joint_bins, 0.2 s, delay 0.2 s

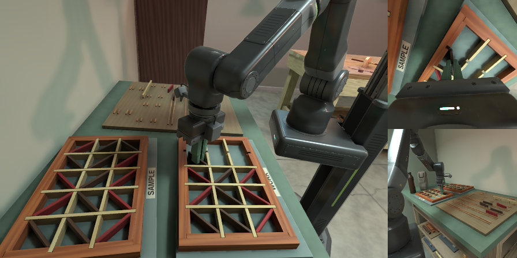R joints -54 44 80 0 56 -92, 432 393 34, 0 0 -100, -56 -83 0, 5. Torso joints 439. Camera 388 796 368, 13 -84 -53, -98 -20 8

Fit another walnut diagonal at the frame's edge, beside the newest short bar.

129 129 128 129 126 125 0 128
